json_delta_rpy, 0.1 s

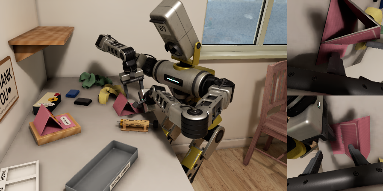R 216 -156 84, -18 7 -98, 93 -33 -19, 70. L 207 -130 16, -14 -74 -66, -16 -64 75, 0. Base. Camera 880 633 523, -62 -67 -40, -75 67 4

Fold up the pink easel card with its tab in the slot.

{"right": {"position": {"x": 1.5, "y": -0.1, "z": 2.1}, "grip": 0.42}}
